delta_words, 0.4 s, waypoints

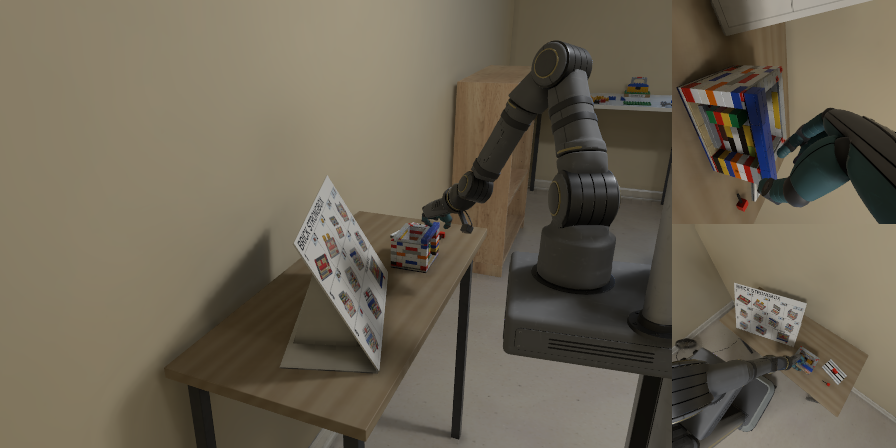R 251 544 1364, 25 75 61, -92 -1 39, 17, tips 13 19 104, 12 60 105, 5 36 62. Base. Camera 654, -1 37 93, 100 3 0

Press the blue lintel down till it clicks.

R right 5 down 18 near 1 tipaway 0 close 1t500500500i500500500m500500500 B500500500
